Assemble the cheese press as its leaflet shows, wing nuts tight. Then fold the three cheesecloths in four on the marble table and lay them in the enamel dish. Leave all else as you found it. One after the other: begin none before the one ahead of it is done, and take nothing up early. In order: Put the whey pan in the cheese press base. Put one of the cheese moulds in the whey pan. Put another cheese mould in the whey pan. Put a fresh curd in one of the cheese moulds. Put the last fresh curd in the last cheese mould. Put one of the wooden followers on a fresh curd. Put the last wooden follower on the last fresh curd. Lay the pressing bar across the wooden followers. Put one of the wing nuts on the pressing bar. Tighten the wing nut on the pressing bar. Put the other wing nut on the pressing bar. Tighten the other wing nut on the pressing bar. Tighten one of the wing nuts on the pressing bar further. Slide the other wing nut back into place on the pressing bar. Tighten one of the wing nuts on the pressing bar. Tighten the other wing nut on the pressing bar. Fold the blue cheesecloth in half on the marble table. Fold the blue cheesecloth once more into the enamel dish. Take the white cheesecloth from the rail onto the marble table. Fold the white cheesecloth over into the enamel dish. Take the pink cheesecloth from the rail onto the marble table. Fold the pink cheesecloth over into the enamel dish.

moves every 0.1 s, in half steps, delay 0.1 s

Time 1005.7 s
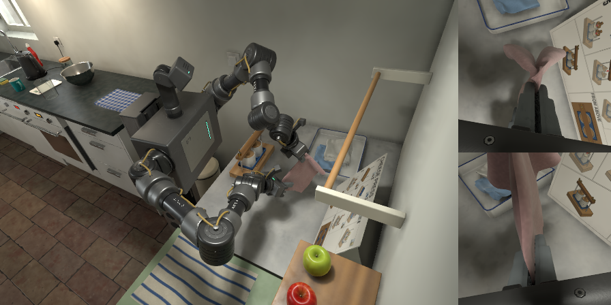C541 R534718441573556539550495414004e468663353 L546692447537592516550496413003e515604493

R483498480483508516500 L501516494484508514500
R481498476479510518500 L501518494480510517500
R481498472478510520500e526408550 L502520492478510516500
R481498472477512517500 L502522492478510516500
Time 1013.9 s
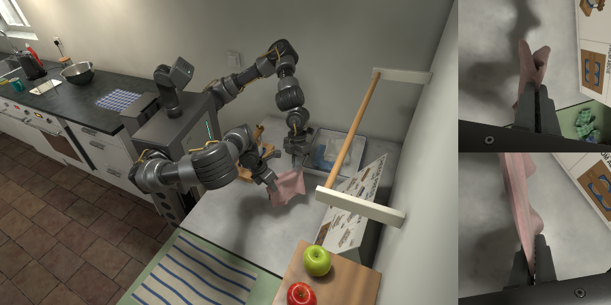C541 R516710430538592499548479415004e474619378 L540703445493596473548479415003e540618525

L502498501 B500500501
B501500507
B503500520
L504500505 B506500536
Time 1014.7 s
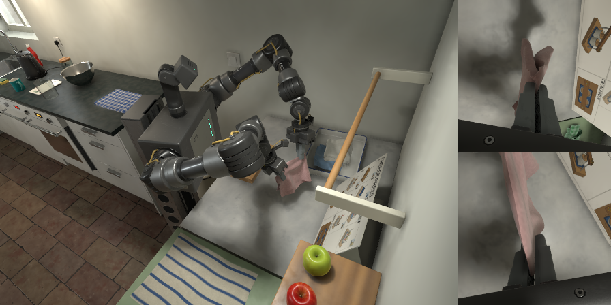C541 R530710448538592506563479425004e498619390 L550703468498596472564480426003e535618546

R499498502 B513501577
B513501577
B512501573
B510501565
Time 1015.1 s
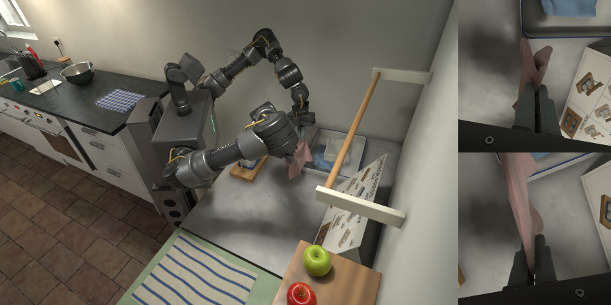C541 R541710473535593514578479441004e522619408 L556703496504596473578480441003e525618569

B509501555
R496498498 B507500542
R497498496 B505500529
R498498495 L501500498 B502500513
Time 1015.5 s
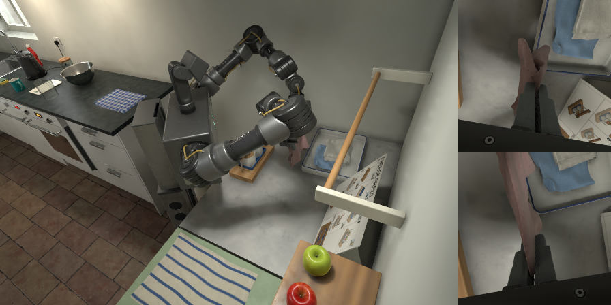C541 R544710488533592519585479452004e534619422 L557703513508596473585480452003e516618581

R498498495 L500500496
hold
L500498500
hold
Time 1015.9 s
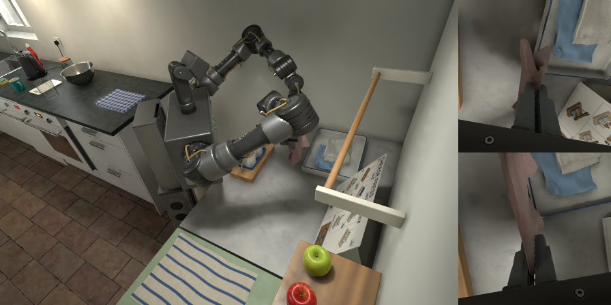C541 R544710488533592519585479452004e535619422 L557703513508596474586480452003e516618581

hold
hold
hold
R498500499500500500500 L498500499500500500500
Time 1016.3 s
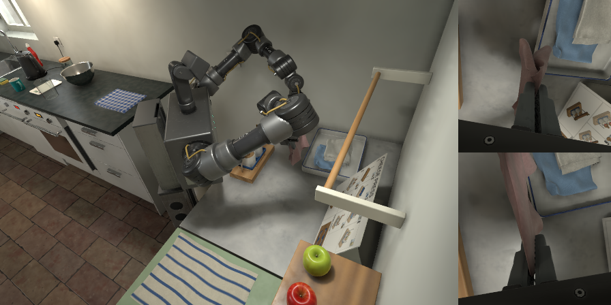C541 R544710488533592519585479452004e535619422 L557703513508596473586480452003e516618581

R500500500 L500500500
hold
hold
hold
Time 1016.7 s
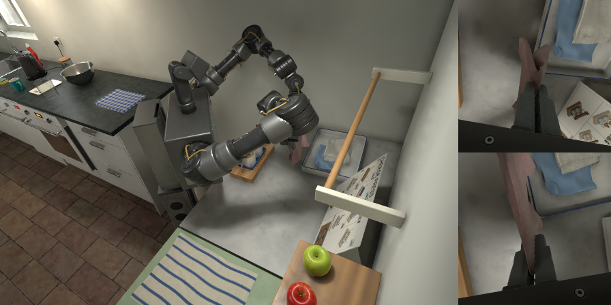C541 R545710488533593519585479452004e535619422 L557703513508596473586480452003e516618582

hold
hold
R500498500 L502500501
R510498498 L511500501
R525498500499500497500 L525500500499500497500
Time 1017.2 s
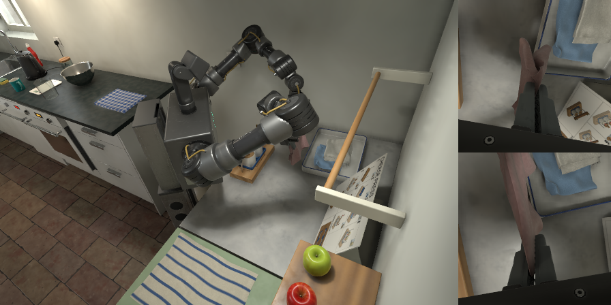C541 R545710488533592519585479452004e535620422 L557703513508596473586480452003e516618581

R547500497497500494500 L549500501497500492500
R566498499496502491500 L569500502497502489500
R580498499495502488500 L580500502495502488500
R584496499495502488500 L587500503495502488500
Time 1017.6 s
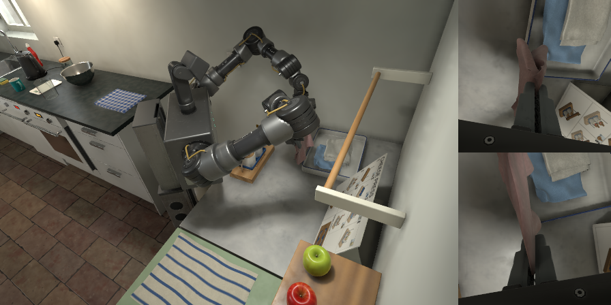C541 R555710488537591517584475451004e536622422 L567703513512595471584475452003e519621579

R585496497495502488500 L588500501495500488500
R585496497495502488500e504508509 L588500501496500486500e516516470
R583498496495500488500e505510512 L588502501496500486500
R582502495496500486500e506512514 L585504502496502486500
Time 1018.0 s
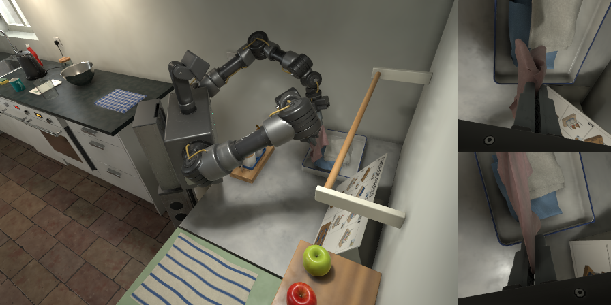C541 R570709488543589513581468451004e537624423 L582703513517593468582468452003e522624575

R578508494496502486500 L581508500496502486500
R576512493493502487500 L578512498496502486500
R574514492493502487500 L577516495496500486500
R573514491494504486500 L574516496496500486500
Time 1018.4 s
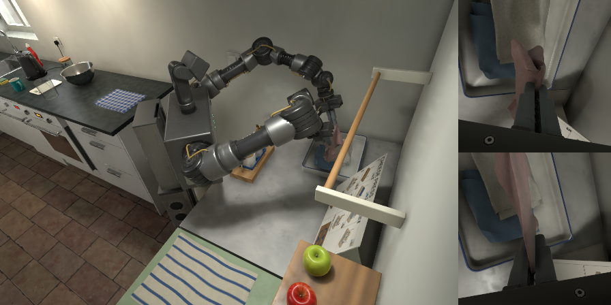C541 R588711487551586509578459452004e539628427 L600705512524590464577459451003e527632567

R571516490494504486500 L573516494494502486500
R568516491495502488500 L573518495494502486500
R560522493495502488500 L563524497495500488500
R548528494497502489500 L551528498497500489500
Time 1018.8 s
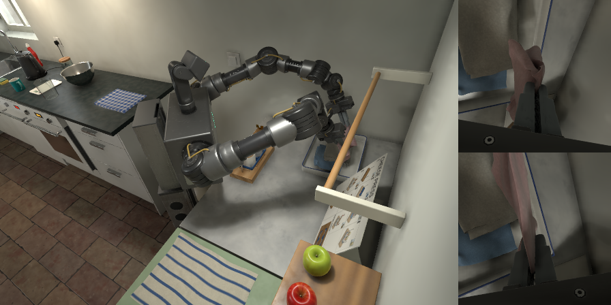C541 R600714486557582505574452452004e540632430 L613708511530587460573452452003e530639561

R531538493 L533536497
R514542494498500495500 L519542499498500495500
R499544497 L504544502
R489540503 L492540507
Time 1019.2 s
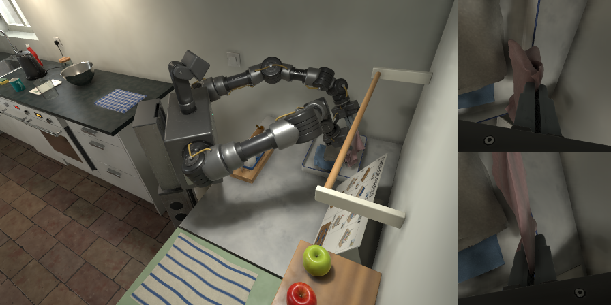C541 R608722485561579503571447453004e543640433 L620716510534584458571448452003e532649556

R477532510 L479534514
R467528515 L469528520501498498500
R459526517 L464524522
R459528517 L464524522
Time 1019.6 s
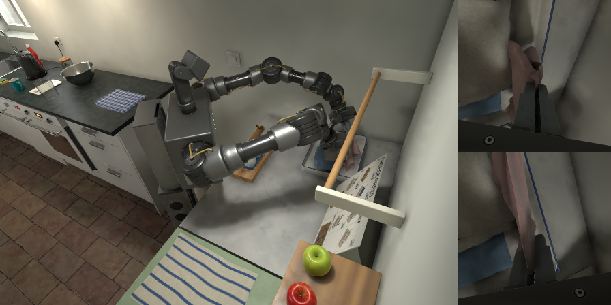C541 R603729487561579503570447453004e543643435 L615723512535584458570447453003e532649565

R462530516 L465528520
R465532515501500503500e499510520 L466530521502500501500e493498539
R466530514 L467530519501498503500e493496530
R468528513501500503500 L471528516501498503500e496504525
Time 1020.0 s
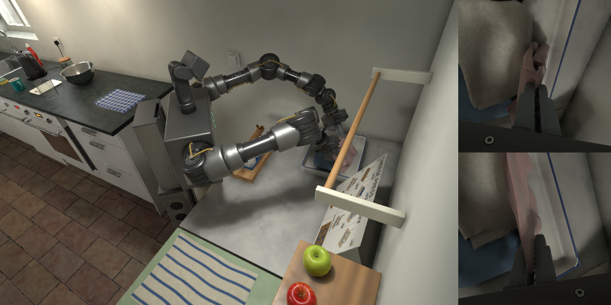C541 R596735491560580503571448452004e543645439 L609728516534584458570448452003e530649573

R472528510501500503500 L477526513501498503500e497508519
R478526507501498503500 L483526511503498504500
R484526505501498503500 L485526510
R485524503501500503500 L486522509504498502500
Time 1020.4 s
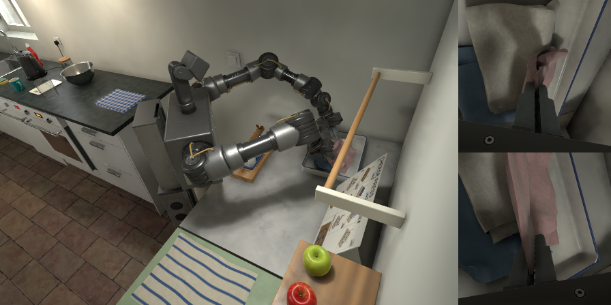C541 R592740493559581504572449453004e543649440 L604734518532585459572450453003e530651576

R487518502501500503500 L489518508
R492510503 L495510506502500501500
L498506504
R496502498
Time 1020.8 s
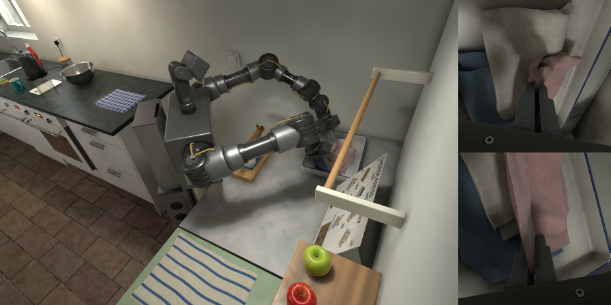C541 R590743494558581504573451452004e544650441 L602737519532586460573451452003e530652577

L499500502500498500500
hold
L501498503
R498500499
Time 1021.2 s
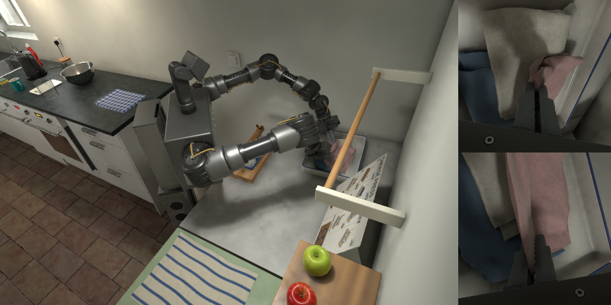C541 R590743494558581504573451452004e544651441 L602737519531586460573451452003e530652577

L501502503
R496502498500498500500 L500506504501496498500
R494502499500496500500 L498508504
R493504501498494499500 L497510505498494499500
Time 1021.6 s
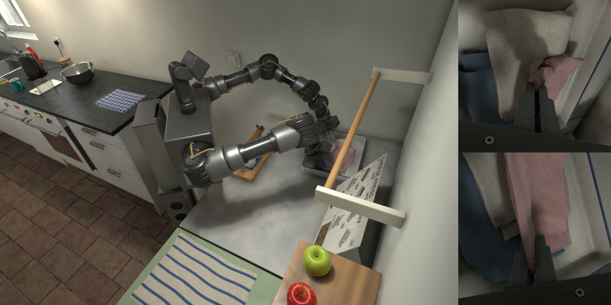C541 R589743494558582505574451453004e544651441 L602738519532586460573451453003e530653578

R493504501 L496512507
R493504501498496499500 L496512507498494499500
R494502499 L499508506
hold
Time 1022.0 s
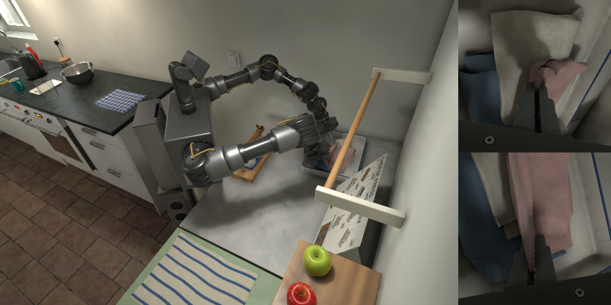C541 R589744495558581506574450456004e544651441 L601740520533585460575450456003e529654579

hold
R497500496499498502500
hold
hold
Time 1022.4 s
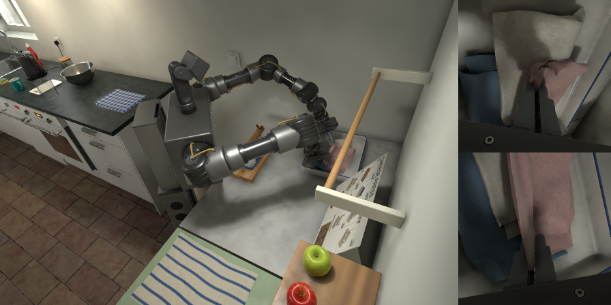C541 R589744494557582506575451456004e544651441 L601740520533585459575450456003e529654579

L500502504503498499510
L500500504503498499504
R495498497501500498510 L501500503503498499506
R497498501501500498507 L498498499
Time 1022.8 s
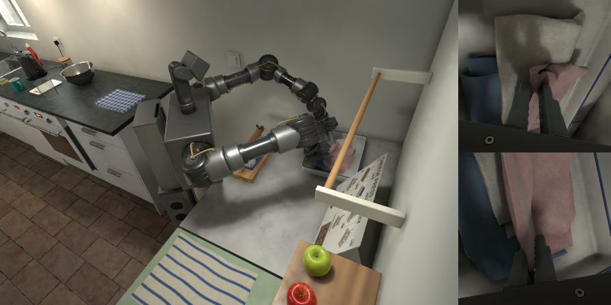C541 R588744494557582506575450456004e544651441 L601740521533586461575450456010e529654579

R497498501500500500500 L498500499500500500500
hold
R500500500500500500507 L500500500500500500507
R500500500
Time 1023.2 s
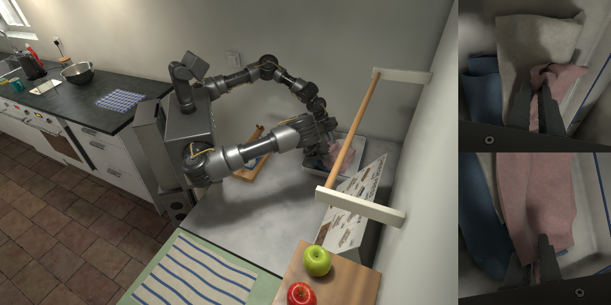C541 R588744494558582506575450456011e544651441 L601740521534586461575450456017e529654579

L498498499
hold
R497498501500500500505 L497498501500500500505
R494494503 L494494503
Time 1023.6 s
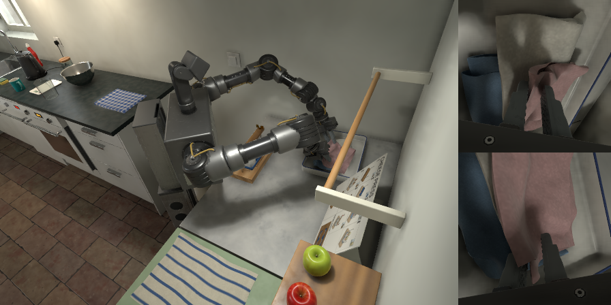C541 R588744494558581506575450456023e544651441 L601740521534586461575451456022e529654579

R490490506 L490490506
R484482509 L485482510
R480476512500500500503 L480476512498500499503
R476472515 L476470515
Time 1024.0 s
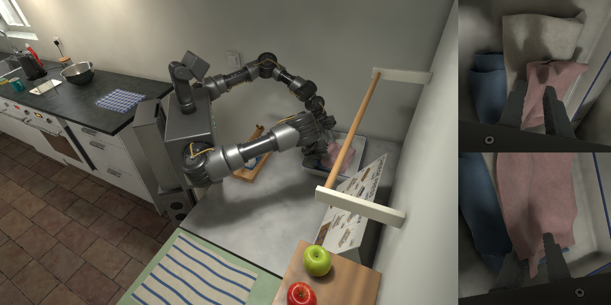C541 R585741496558581506575450456026e543648442 L598737522534586461575450456025e528651583

R475474516 L476472515499500502503
R476472515 L477472513
R479468514501500503512 L477468513501500503509
R481456510502500505500 L478458511503500504500
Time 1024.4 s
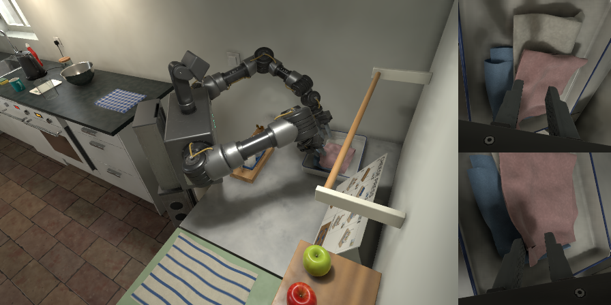C541 R580735499557582507575451456038e542644444 L593731525533586461575451456037e525646589

R484444509504498509511 L484446509504498509512e488448496
R486434506505498512500 L485438508505498512500
R486430504505498512511 L486432504507498513511
R486430504505498512500 L486432504507498513500
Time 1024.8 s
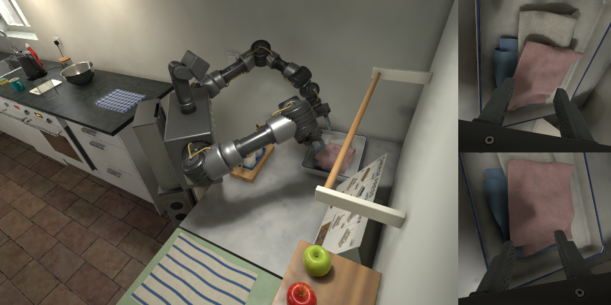C541 R577723500551585510579457456060e540635440 L590720527528589464579457456061e522636588

R487430507507496513506 L487434507506496514505
R490442506505498512500 L490446506505498512500
R492458503504498509500 L494460503504498509500
R495480502 L497478501
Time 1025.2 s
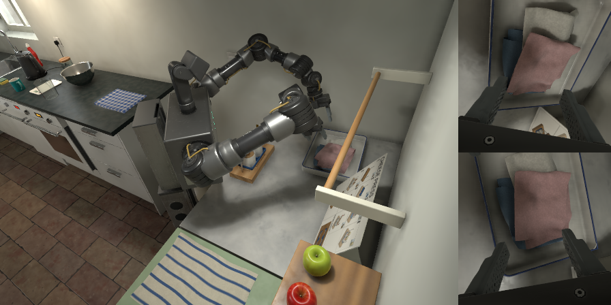C541 R575711501545588514583465456066e538628436 L588708528522592468583465456066e521628584

R499492502
hold
hold
hold
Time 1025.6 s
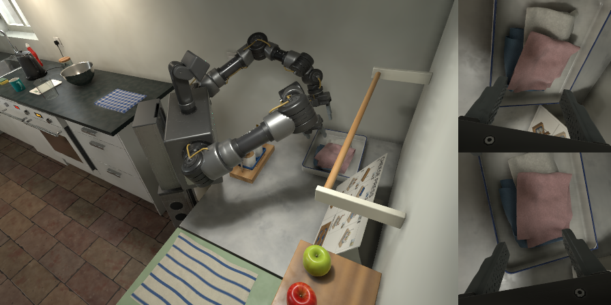C541 R575710502544589514583466456066e538628435 L588707528521592468583466456066e521628584

B498500496
B491500485
B482501468
R496498495 L496496495 B472501451
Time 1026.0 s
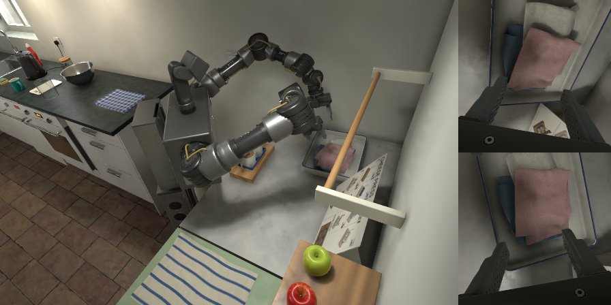C541 R574711498544589513582466454066e536628434 L587708524520592467582466454066e521628582

B465502439
R495496493 L495496493 B460502431
L497498496 B457503426
R500500500 L500500500500502500500 B457503427
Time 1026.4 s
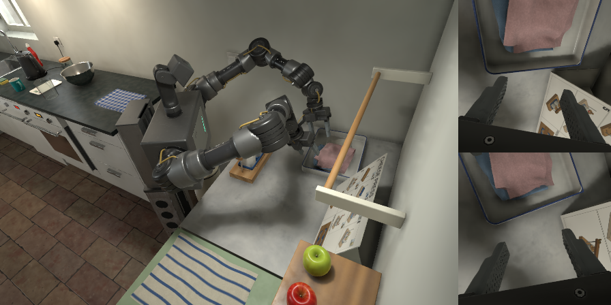C541 R556710468546589504571466438066e505628412 L574708490513592464571466438066e521628560

B460503432
L499498502500500500500 B466502443
L503502504 B473501455
R503500504 B482501471
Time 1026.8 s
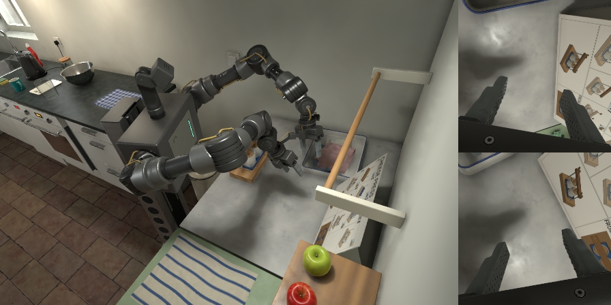C541 R535710446546588496559466427066e476628399 L558707465507593463559466427066e518628542

R506502505 L506504505 B492500486
R506502505 L506502505
hold
hold
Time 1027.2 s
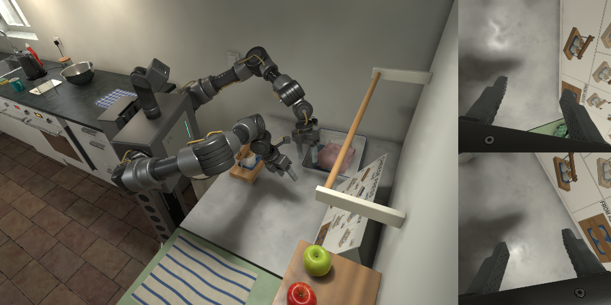C541 R533710444546589495557466425066e472628398 L556707462506592462557466425066e517628540

hold
hold
hold
hold
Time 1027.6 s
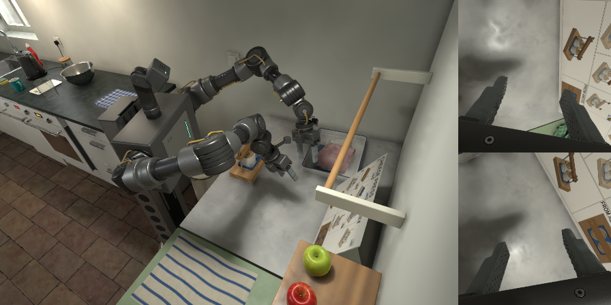C541 R533710444546589495557466425066e472628398 L556707462506592462557466425066e517628541

hold
hold
hold
hold
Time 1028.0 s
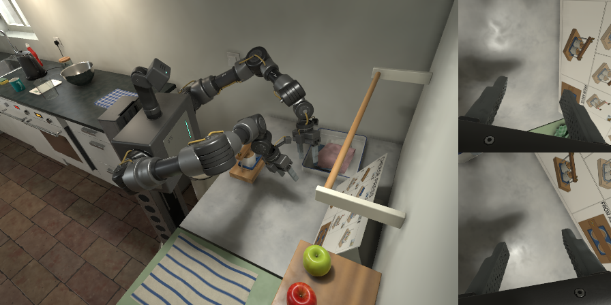C541 R533710444546589495557466425066e472628398 L556707462506592462557466425066e517628541

hold
hold
hold
hold
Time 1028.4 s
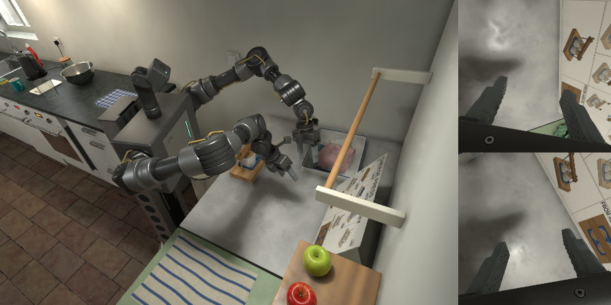C541 R533710444546589495557466425066e472628398 L556707462506592462557466425066e518628541

hold
hold
hold
hold
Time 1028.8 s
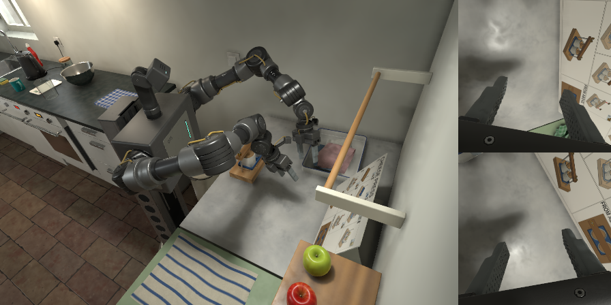C541 R533710444546589495557466425066e472628398 L556707462506592462557466425066e518628541

done
